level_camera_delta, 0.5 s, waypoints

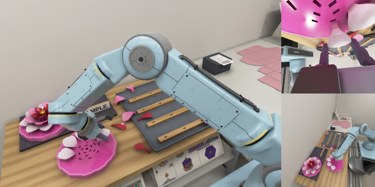R -175 548 492, 46 86 22, -36 -5 93, 52. Base. Camera 615, -5 59 81, 100 8 0

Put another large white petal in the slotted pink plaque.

R502504500500500500492 B500500500
